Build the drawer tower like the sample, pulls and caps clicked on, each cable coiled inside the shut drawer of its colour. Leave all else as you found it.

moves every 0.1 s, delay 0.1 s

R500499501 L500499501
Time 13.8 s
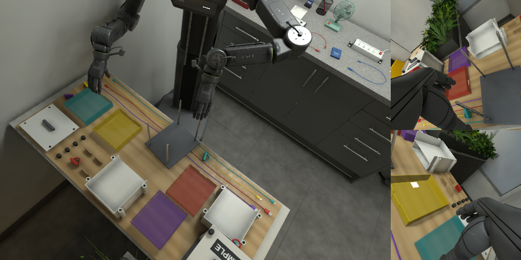C559 R425711427500600500473500404080t513490603i518589604m503590605r489590602l476588586e441691520 L528688389500600500527500596081t513510603i518411604m503410605r489410602l476412586e608630427

L500498501
L500497501
L501495501
L501494502
hold
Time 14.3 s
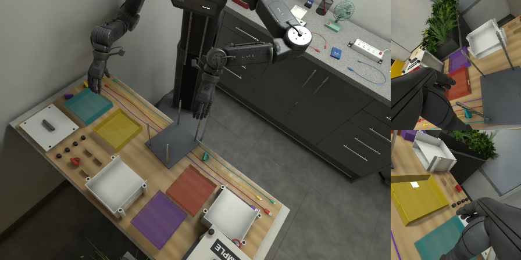C559 R425711427501600500473500404080t513490603i518589604m503590605r489590602l476588586e441691519 L528687389500600500527500596081t513510603i518411604m503410605r489410602l476412586e609629427

L500497501
hold
L500499501
hold
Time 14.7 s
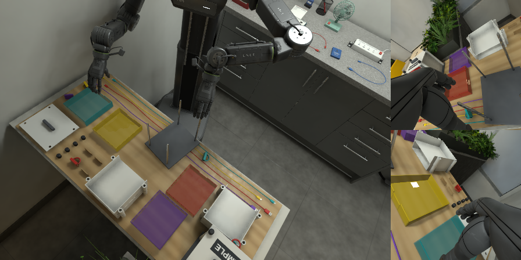C559 R425711427501600500473500404080t513490603i518589604m503590605r489590602l476588586e441691519 L528687389500600500527500596081t513510603i518411604m503410605r489410602l476412586e609629427

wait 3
L501499502
hold
hold
L500499502
hold
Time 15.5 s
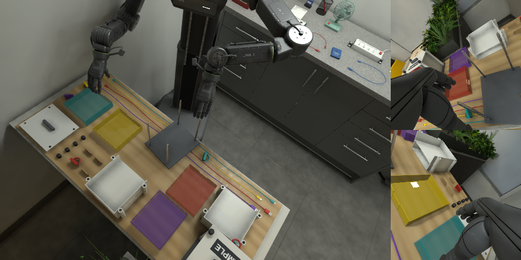C559 R425711427501600500473500404080t513490603i518589604m503590605r489590602l476588586e441691519 L529686390500600500527500596081t513510603i518411604m503410605r489410602l476412586e609629427

hold
B500501500
B503506498
B509515494
B515525490
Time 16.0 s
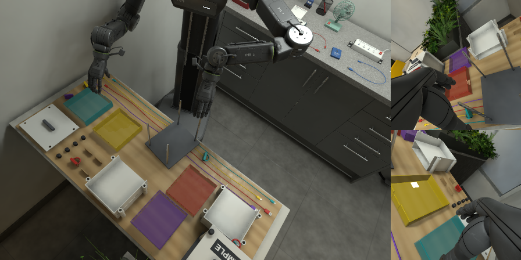C559 R425711427501600500473500404080t513490603i518589604m503590605r489590602l476588586e442691519 L529686389500600500527500596081t513510603i518411604m503410605r489410602l476412586e609629426

B520534487
B524542484
B528549482
B530553480
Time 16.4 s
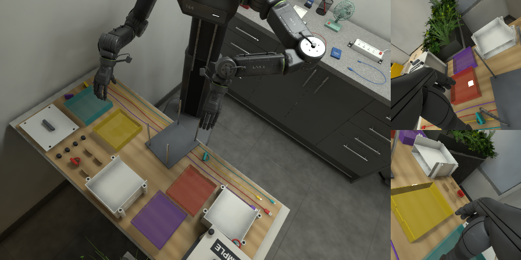C559 R434711417501600500468500405080t513490603i518589604m503590605r489590602l476588586e453691510 L536686375500600500531500595081t513510603i518411604m503410605r489410602l476412586e617629411

B532556479
B533556478
B532555479
B530552480
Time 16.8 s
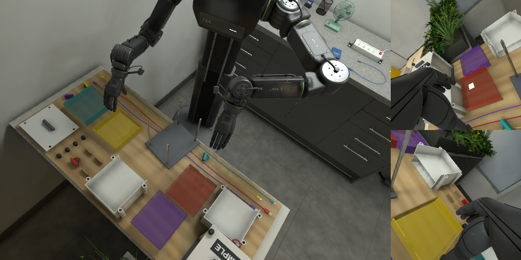C559 R447711403500600500462500407080t513490603i518589604m503590605r489590602l476588586e471691495 L546686354500600500538500593081t513510603i518411604m503410605r489410602l476412586e628629386

R500500502 B528548482
B524542484
B519534487
B514525490
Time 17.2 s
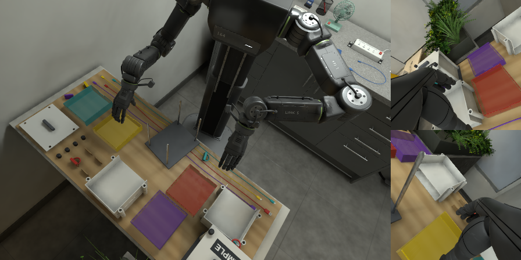C559 R457711390500600500457500409080t513490603i518589604m503590605r489590602l476588586e486691481 L553687336500600501542500591081t513510603i518411604m503410605r489410602l476412586e637629363

B509516494
hold
hold
B500500500
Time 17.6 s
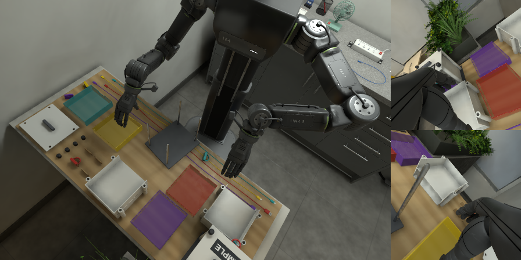C559 R460711387500600500456500410080t513490603i518589604m503590605r489590602l476588586e492691476 L555687331500600500544500590081t513510603i518411604m503410605r489410602l476412586e640629354

hold
Li501500500r500509501l500502501
Lm501500500r500536496l502520506
Li502500500m502500500r502554473l505545497
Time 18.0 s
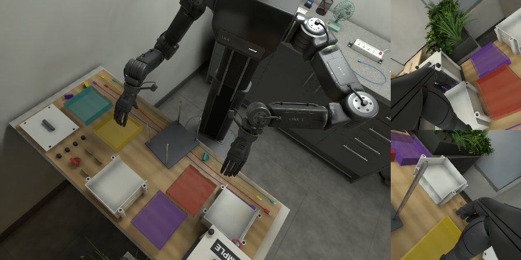C559 R459711387501600500456500410080t513490603i518589604m503590605r489590602l476588586e492691475 L554686332500600500544500590081t513510603i518411604m503410605r489416603l477414587e640629354

Lr502544457l506551473
Lr502520462l504533460
hold
Ll500500488
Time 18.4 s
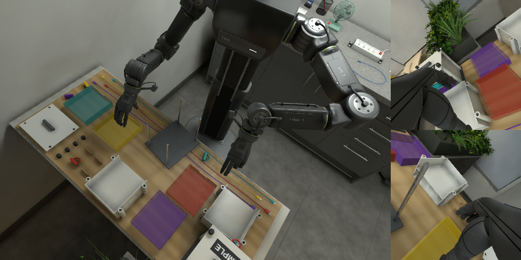C559 R459711387501600500456500410080t513490603i518589604m503590605r489590602l476588586e492691475 L554686332500600500544500590081t513511603i520411604m505411605r491467560l482468554e640629354

Lr500500498l500499497
Lr500500498l500499498
Ri501500500r500491501l500498501 Ll500500498
Rm501500500r500464495l502480506 Lr500500498
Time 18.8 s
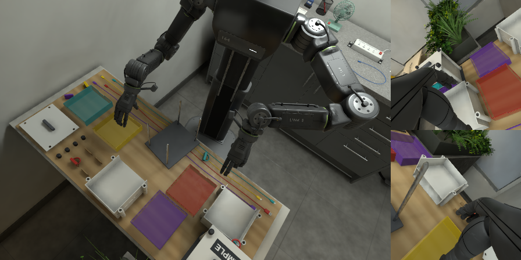C559 R459711387501600500456500410080t513490603i518589604m503590605r489590602l476588586e492691475 L555686332500600500544500590081t513511603i520411604m505411605r491467557l482467551e640629354

Ri502500500m502500500r502446473l505455497
Rr502457456l506449473
Rl503468461 Lr500499499
Rl502490471
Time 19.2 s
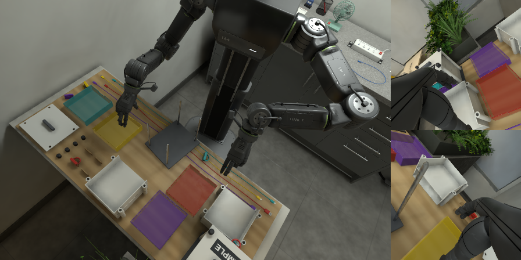C559 R459711387501600500456500410080t513490603i520589604m505590605r491534569l482535573e492691475 L554686332500600500544500590081t513511603i520411604m505411605r491467556l482468550e640629354

Rl500500486
Ri500499500r500500496l501500495 Li500501500
R502495500499500498500t500506501i500491501m500494500e495498500 L499499505501500502500t500494501i500509501m500506500
R504489499497500494500t500511501i500486501m500488500e488494501 L496499511503499506500t500489501i500514501m500512500
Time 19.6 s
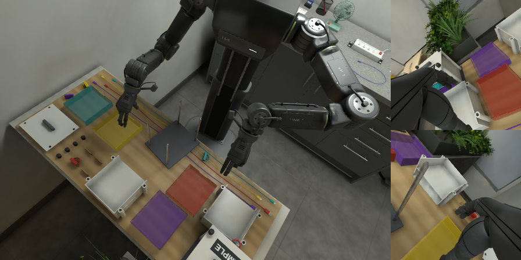C559 R459711387501600500456500410080t513491604i520586605m505588605r491533557l482533551e491691475 L554686332500600501544500590081t513509604i520414605m505412605r492466555l482468550e640629354

R508476496493500487500t500511501i500486501m500488500e478489503 L491499522506499512500t500489501i500514501m500512500
R512463492489501479500t500512500i500488500m500488500e469484504 L486499535509498520500t500488500i500512500m500512500
R517455488485501471500t500512500i500489500m500488500e467481504 L481500548513497528500t500488500i500511500m500512500
R522453485482501465500t500512500i500490500m500488500e471481505 L477500559516497534500t500488500i500510500m500512500
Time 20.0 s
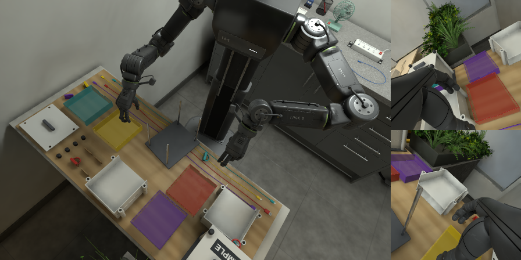C559 R463702384518598491456500410056t513504605i520570606m505574605r491533556l482533550e485688476 L550686340483598508542500591056t513496605i520430606m505426605r492466555l482468550e642631355

R526462482480501461500t500511500i500495500m500489500e480485508 L474501565517497538500t500489500i500505500m500511500
R529474480478502459500t500504500i500496500m500495500e497498505 L472501567518497540500t500496500i500504500m500505500
R528487480479502460500t500503500m500497500e516511499 L472503566517497539500t500497500m500503500
R526496481480502463500t500502500i500497500m500498500r500501499 L474505563516497538500t500498500i500503500m500502500
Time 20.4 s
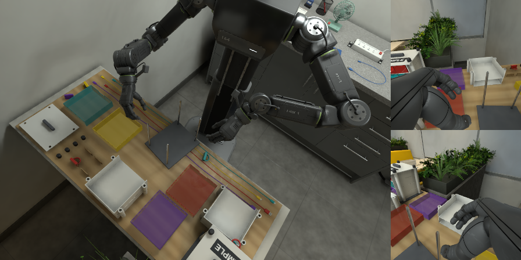C559 R473690377559575470454500411035t513515605i520563606m505563605r491533556l482533550e478683479 L539686363442578524538500592036t513485605i520437606m505437605r492466555l482468550e647643360

R521501485484501471500t501512498i500493499m500493498r500500498l500500498 L478506555513497532500t501488498i500507499m500507498r500500498l501499498
R516504490488501480500t500502500i500499500m500498500r500500499l500500499 L484507543510498525500t500498500i500501500m500502500r500500501l501500500
R510503495493501488500i500502500m500501500 L489507528507498517500i500498500m500498500r500500501
Rl500500501 L494506515r500500501l500500501
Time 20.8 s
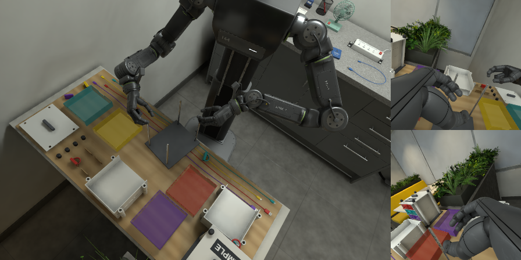C559 R481689372579545458453500412025t513520604i520559605m505559605r491533555l482533549e487689476 L530687381418548531535500594026t513480604i520441605m505441605r492466555l482467550e647663370

hold
Rm500501500 L500501502500500502500
hold
hold
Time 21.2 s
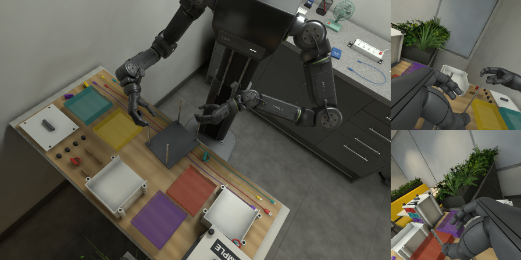C559 R482689371580542457453500412031t513517605i520561605m505561605r491533555l482533550e489690476 L529688383415542531534500594032t513483605i520439605m505438605r492466556l482467550e647668374

R501499501
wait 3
R501499501
hold
hold
R501502501 L500503501
R501507500 L500507500
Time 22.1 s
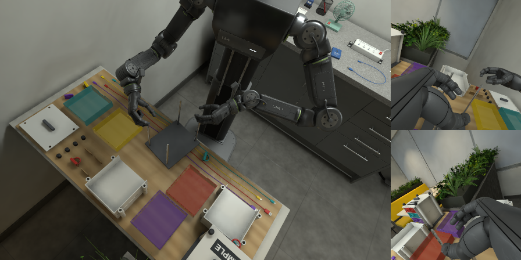C559 R482689371580542457453500412031t513517605i520561605m505562605r491533555l482533550e489690476 L529688383415542531534500594032t513483605i520438605m505438605r492466556l482467550e647669375

R501515499 L501515499
R501523499 L501523498e500506505
R501531499 L501531499
R501536499 L501536499
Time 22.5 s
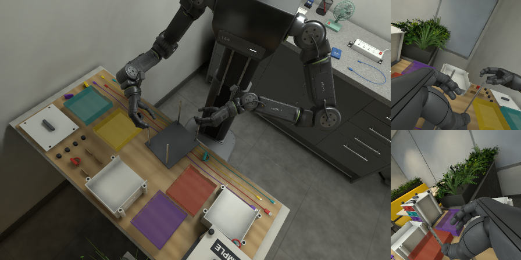C559 R482694371580542457453500412031t513517605i520561605m505562605r491533555l482533550e490691476 L529693382415542531535500594032t513483605i520438605m505438605r492466556l482467550e647670376

R501535500 L501535500
R502530501 L502530501
R501521502 L502521501500500499500
R501513501 L501513501
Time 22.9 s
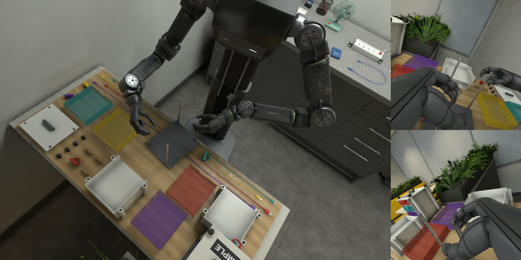C559 R482706370580542457453500412031t513517605i520561605m505562605r491533555l482533550e494692475 L529705382415542531535500594032t513483605i520438605m505438605r492466556l482467550e647675381

hold
hold
hold
Rt500503500i500497500m500498500 Lt500496500i500503500m500502500
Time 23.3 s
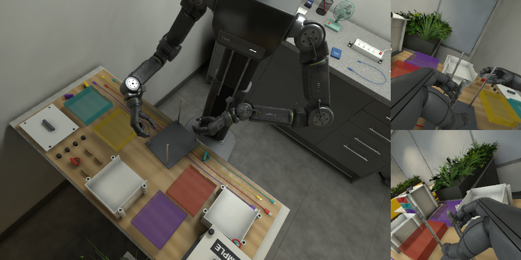C559 R482709370580542457453500412031t513517605i520561605m505562605r491533555l482533550e494693475 L529709382415543531535500594032t513483605i520438605m505438605r492466556l482467550e647676383

Rt500506500i500495500m500495500 Lt500494500i500505500m500504500
Ri500495500 Lt500494500i500505500m500504500
Rt500505500i500494500m500495500 Lt500495500i500506500m500504500
Rt500504500i500494500m500495500 Lt500496500i500506500m500504500
Rt500504500i500494500m500495500 Lt500496500i500506500m500504500
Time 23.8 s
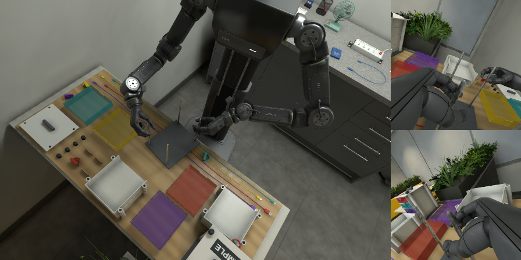C559 R482709370580542457453500412019t513524605i520555606m505556605r491533555l482533550e494693475 L529709382415543531535500594020t513476605i520445606m505443605r492466556l482467550e647676383

Rt500504500i500494500m500495500 Lt500495500i500506500m500504500
Rt500505500i500494500m500495500 Lt500495500i500506500m500505500
Rt500505500i500494500m500495500 Lt500495500i500506500m500504500
Rt500505500i500494500m500495500 Lt500495500i500506500m500505500
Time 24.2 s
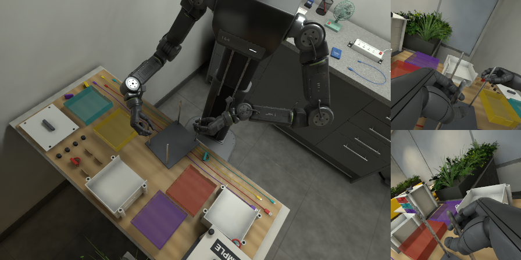C559 R482709370580542457453500412008t513528605i520548606m505550605r491533555l482533550e494693475 L529709382415543531535500594009t513471605i520452606m505447605r492466556l482467550e647676383

Rt500505500i500495500m500495500 Lt500495499i500505499m500505500
Rt500505500m500495500 Lt500495500m500505500
Rt500504499i499496499m500498499 Lm500505500
R500499501t501515494i498492497m499493497r500501499l500500499 L501500501i500501500m500505500
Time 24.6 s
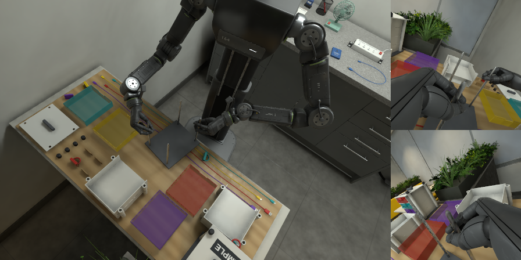C559 R482709370580542457453500412000t513534605i520543606m505544605r491533555l482533550e494693475 L529709382415543531535500594000t513466605i520458605m505453605r492466556l482467550e647676383

R499500502t503527486i495484493m499488493r500500498l501500498 L502500501t501491496i499504498m500503498r500500499l500500499
R498500502t505534478i493479489m499484490r500500497 L504500500t502479490i497510496m499507495r500500498l500500498
R496499502t505532479l501500498 L505500500t503475487i496512495m499508494r500500497l501500498
R495499502t505530481r500500498l501500498 L505499500i496511495l501500498
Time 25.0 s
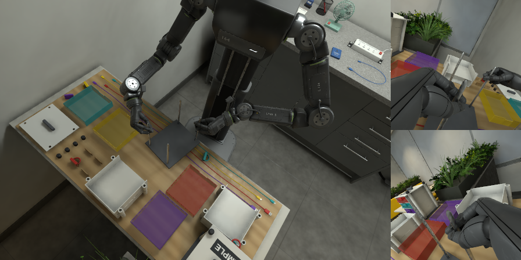C559 R482709371580542457453500412000t513539603i520541605m504538602r492534553l482533548e494693475 L530709382415543531535500594000t513463604i520458605m505458604r492466555l482467549e647676383

R494499502m499491493r500500498 L505499500t505470480i494519490m499513492r500500498l501500498
Rr500500498l500500498 L505500500t505470480i496521489r500500498
R494499502t505530480r500500498l500500498 L505500500r500500498l500500498
Rr500500498 Lr500500498l500500498
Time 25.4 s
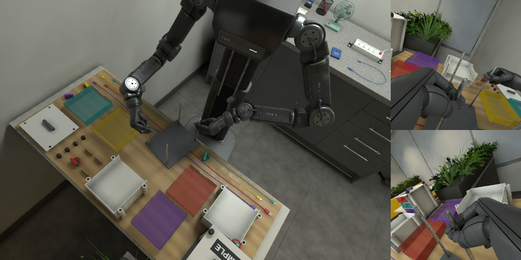C559 R482710371580542457453500412000t513539603i520540605m505537602r492533551l483533546e494693475 L530709382415543532535500594000t513460603i520456606m505458604r492466552l483467547e648676383

Rr500501498l500501498 Lr500500498
R495498502 Lr500500498l500499498
Lr500499498
Rr500501499l500501499
hold
R496496502t504530481 L504497501
R497494502r500501499 L504496502t503471481r500499499l500499499
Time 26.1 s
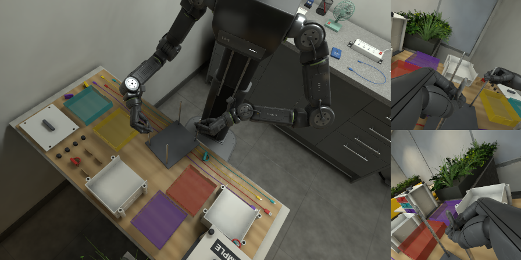C559 R481710371580542457453500412000t514539603i520540605m505537602r492535548l482534543e494693475 L530709382415543532535500594000t514460602i520456606m506458604r492465548l482466544e648676383

R497491502 L504493503
R497489503i493482490 L504491503
R496489506l500501500 L504492501
R495491510500501500500 L504494499500501501500
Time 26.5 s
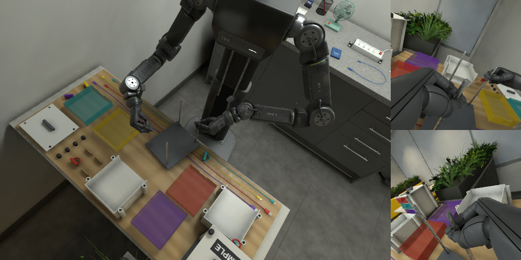C559 R482708371580542457453500412000t513539603i520540605m505537602r492536547l482535543e494692476 L530707382415543532535500594000t513459602i520457606m506458604r492465547l482465543e648675382

R493494514500502500500 L502495495500502501500m498513491r499499499
R492495517500503500500 L501496492499503500500e500491490
R492496520499504500500 L500497488499503500500e498489488
R492497522499504500500 L499499483499503500500
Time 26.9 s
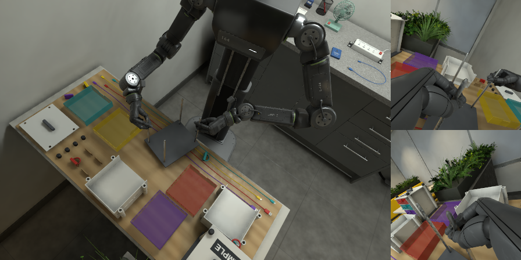C559 R480706375579542455450501413000t513539603i520540605m505537602r492536547l482535543e495692481 L529706380416542534537500593000t513459602i520457606m505458604r491464547l482465543e647673379

R493497522500505501500 L497499478500504500500
R494497521500505501500 L495498473500505500500
R495497520500506501500 L491497468500505500500
R497497519500506500500 L488497464499505500500t505471481
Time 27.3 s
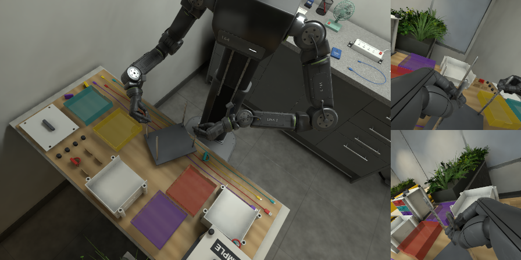C559 R479706382576542450445500416000t513539603i520540605m505537602r492536547l482535543e498692488 L527706373418542539543499590000t513459602i520457606m505458604r491464547l482465543e644670374

R498497517500506500500 L484497461499504500500
R499497514499506500500 L481497460499504500500
R500498512499507500500 L478497460499505500500
R501498510500507500500 L475497460499505500500
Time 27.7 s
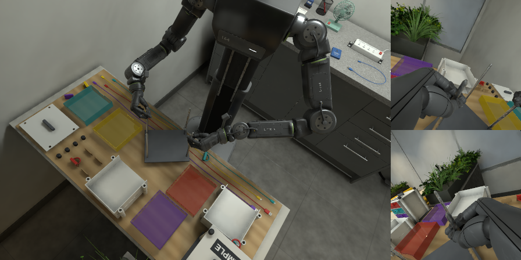C559 R479706386572542445439500421000t513539603i520540605m505537602r492536547l482535543e502692493 L520707361421542544549499587000t513459602i520457606m505458604r491464547l482465543e635666367

R503498507500506500500 L473497460499504500500
R503497505500506501500 L472496461499504500500
R503497502500506501500 L471496463499504500500
R503497500499505500500 L472496466499503500500
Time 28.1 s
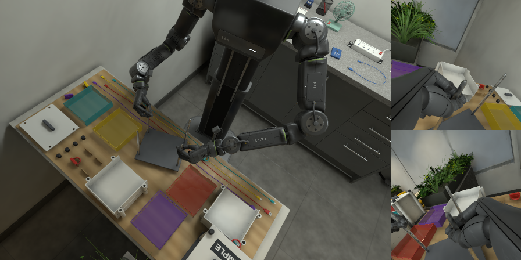C559 R481706387568542440433500425000t514540603i521540605m505537602r492536547l482535543e506693495 L509707348424542550555499584000t513459602i520457605m505458604r491464547l482465543e620661362

R502497498499505500500m499490493 L473496469499502500500e458493497
R501497497500504500500 L475496471499502500500e458495501
R499497495500504501500t503528482i492481489 L479496474499502500500
R497497494500503501500 L482496476
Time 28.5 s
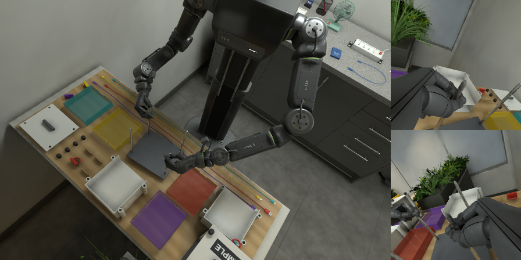C559 R482706385565542436430501429000t513540602i521541605m504538602r492536547l482535543e509694493 L498707339427542554559500581000t513459602i520458605m505459603r491464547l482465543e606660362

R495497494 L487496479
R494497495 L491496481
R493498497m499489493 L495497484
R494500498 L498499487
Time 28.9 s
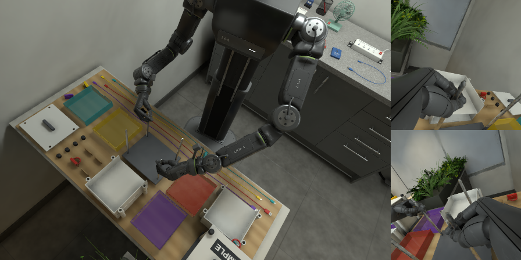C559 R481706381563542435428501430000t513541602i521540605m504538602r492536547l482535543e508694491 L493707334427542554560500580000t513459602i520458605m505459604r491464547l482465543e598659363

R495503501 L501501490
R497504502 L503503492
R498504504 L504504494
R499504504 L505504495
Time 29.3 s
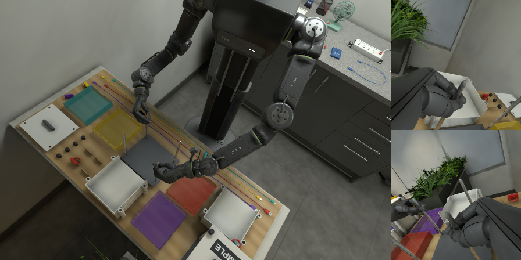C559 R479708379563542435428501430000t513541602i521541605m505538602r492536547l482535543e507695489 L491708332427542554560500580000t513459602i520458605m505459604r491464547l482465543e593660365

R502503502 L504502497
R504501498t503526483m499488491 L504501499
Rt503526484m499490493 L504500499500500500500
Rt503525484
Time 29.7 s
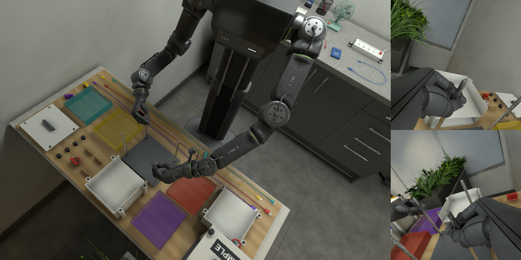C559 R479709379563542435428500430000t513542602i521540605m505537602r492536547l482535543e507695488 L490709332427542554559500580000t513459602i520458605m505459604r491464547l482465543e591660366

Ri492481489m499494496
hold
Rt503523485
Rt502518490i494485493m499495498 Lt503478487i495515493m499510494
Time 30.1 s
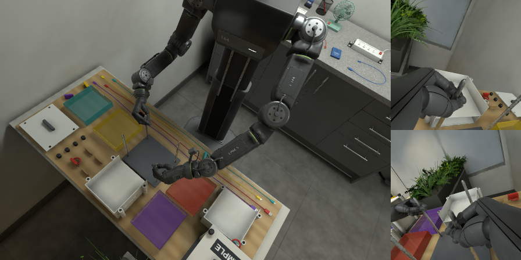C559 R479709379563542435428500430000t513543601i521540605m504535600r492536547l482535543e507695488 L490710332428542554560500580000t513459602i520458605m505459604r491464547l482465543e591660366

Rt501506497i498495498m500498499 Lt501492496i498505498m500504498
Rt500499500i500500499m500501500 Lt500501500i500499500m500499500
Rt500499500i500500499m500502500 Lt500501500m500498500
Rt500499499i499501499m500503500 Lt500501500i500499500m500498500
Rt500499499i500504500m500504500 Lt500501500i499499500m500498500
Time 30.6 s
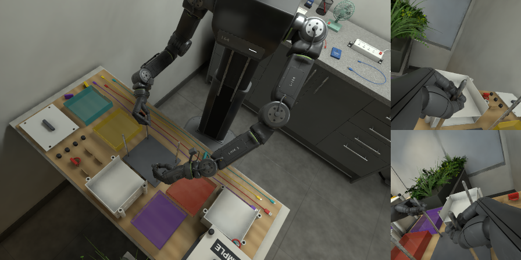C559 R479709378563542435428500430000t513540602i522543606m504535600r492536547l482535543e507695488 L490710332427542554560500580000t514461603i521455606m505457604r491464547l482465543e591660366

Rt499494501i500506499m500508502r500500501l500499501 Lt499505500i500494500m500495500r500501501l500500501
Rt499483502i500514498m501516504r500498503l500500502 Lt499513501i500488500m500488501
Rt499480503i499516498m501516505r500498505l500499503 Lt499516501i500486500m500484501r500502505l500502504
Ri499512499m501517504r500499503l501498505 Lt500514501i499491499m500489501r500501504l500501503
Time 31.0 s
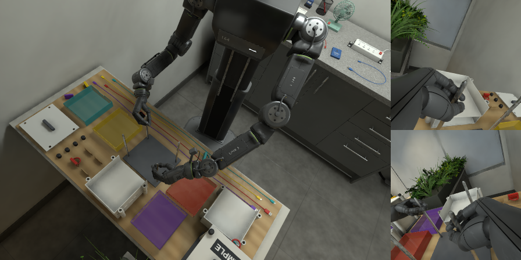C559 R479709379563542435428500431000t514536602i521548605m504542601r492535548l481535544e507695488 L491709332427542554560500580004t513466603i521450606m505451604r491465548l481465543e591660366

Rt500492501i499505501r500500502 Ll501501505
Rr500500502l500500502 Lr500500502
Rm500503501l500500502 Ll501501502
Rr500500502 Lr500500502l500500501
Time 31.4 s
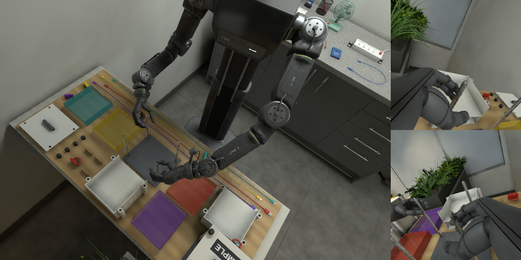C559 R479709379563542435428500431026t513520604i520560605m505558605r492534552l482533548e507695488 L490709332427542554560500580027t513480604i520441605m505440605r491466552l482467548e591660366

R502498501 L502498501l500500501
R501494501r500500502 L502494501t500501500r500500502
R501488500 L501487501
R501477500 L501476501
